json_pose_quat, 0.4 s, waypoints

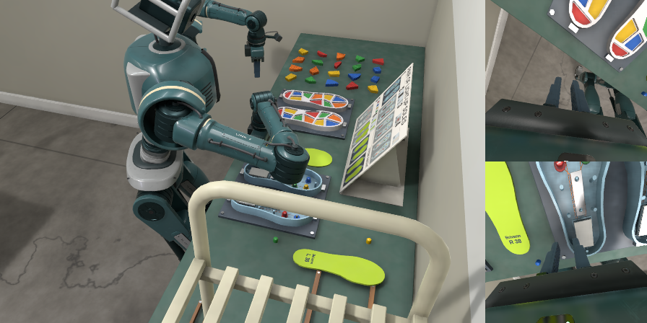R 293 -48 906, 0 -1 -100, -36 -93 1, 26. L 309 380 973, 1 0 -100, 0 -100 0, 20. Base. Camera 191 -1176 1850, 2 76 -65, 100 -5 -2
{"right": {"position": [0.293, -0.048, 0.906], "rotation": [0.003, 0.983, -0.185, 0.001], "gripper": 0.026}, "left": {"position": [0.309, 0.380, 0.973], "rotation": [0.000, -1.000, 0.002, -0.003], "gripper": 0.020}, "base": [0.000, 0.000, 0.000]}

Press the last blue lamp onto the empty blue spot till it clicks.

{"right": {"position": [0.268, 0.068, 0.885], "rotation": [0.000, 0.983, -0.185, 0.000]}, "left": {"position": [0.308, 0.380, 0.973]}}
